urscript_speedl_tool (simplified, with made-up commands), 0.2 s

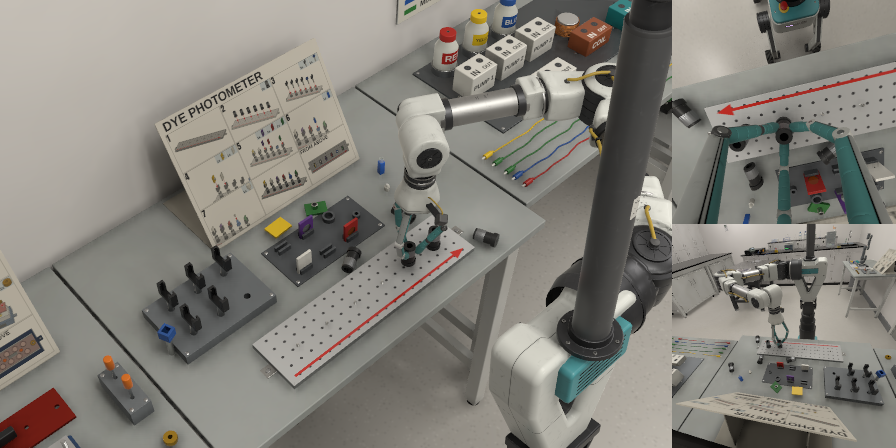R 145 1342 1129, -3 100 1, -100 -3 2, 19, tips 0 -15 199, 13 8 200, -15 9 199. Base. Camera 1406, 0 75 67, 100 0 0

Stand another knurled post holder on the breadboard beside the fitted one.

speedl(in_tool([0.002, 0.001, 0.018, 0.00, 0.00, 0.00]), a=5)
rq_move(249)
set_thumb([0.000, 0.000, 0.000])
set_index([0.000, 0.000, 0.000])
set_middle([0.000, 0.000, 0.000])
set_base([0.000, 0.000, 0.00])
